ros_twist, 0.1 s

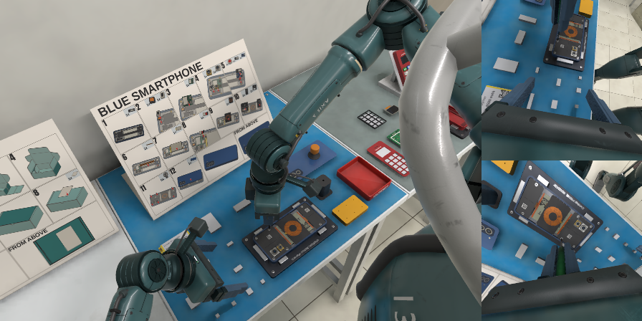R 397 -133 883, 1 0 -100, -56 83 0, 12. L 402 8 867, -16 -62 -76, -97 25 0, 100. Base. Camera 151 191 1525, 46 -48 -75, -77 -64 -7

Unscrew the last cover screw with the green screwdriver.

right_twist: {linear: {x: -0.002, y: 0.005, z: -0.001}, angular: {x: 0.01, y: 0.03, z: 2.08}}
right_gripper: {position: 0.000}
left_twist: {linear: {x: 0.000, y: 0.000, z: 0.000}, angular: {x: 0.00, y: 0.00, z: 0.00}}
left_gripper: {position: 0.100}
cmd_vel: {linear: {x: 0.000, y: 0.000}, angular: {z: 0.00}}
